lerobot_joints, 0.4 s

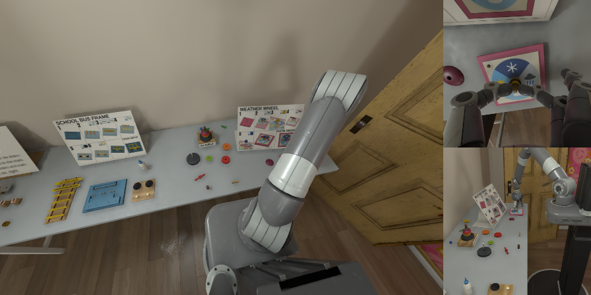R joints 41 45 -11 103 5 38 31, 404 -418 890, 0 0 -100, -21 -98 0, 9, tips 0 -21 158, 30 95 176, 0 12 160, -30 107 171. Torso joints 848. Base. Camera 12 143 1707, 57 -11 -81, -19 -98 0
{"j1.pos": 41.4, "j2.pos": 45.4, "j3.pos": -11.4, "j4.pos": 103.5, "j5.pos": 4.9, "j6.pos": 37.9, "j7.pos": 30.6, "grip.pos": 6, "thumb_x.pos": 0.0, "thumb_y.pos": -20.5, "thumb_z.pos": 158.3, "index_x.pos": 30.3, "index_y.pos": 94.7, "index_z.pos": 176.0, "middle_x.pos": 0.0, "middle_y.pos": 11.9, "middle_z.pos": 160.4, "ring_x.pos": -30.3, "ring_y.pos": 106.8, "ring_z.pos": 171.0, "t1.pos": 847.7, "forward.pos": 0.0, "left.pos": 0.0, "turn_left.pos": 0.0}

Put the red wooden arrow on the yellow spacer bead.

{"j1.pos": 41.5, "j2.pos": 45.4, "j3.pos": -11.3, "j4.pos": 103.5, "j5.pos": 4.9, "j6.pos": 37.8, "j7.pos": 30.5, "grip.pos": 24, "thumb_x.pos": 0.0, "thumb_y.pos": -34.2, "thumb_z.pos": 158.3, "index_x.pos": 30.3, "index_y.pos": 111.0, "index_z.pos": 167.4, "middle_x.pos": 0.0, "middle_y.pos": 29.4, "middle_z.pos": 160.3, "ring_x.pos": -30.3, "ring_y.pos": 116.5, "ring_z.pos": 164.4, "t1.pos": 847.7, "forward.pos": 0.1, "left.pos": 0.0, "turn_left.pos": 0.0}
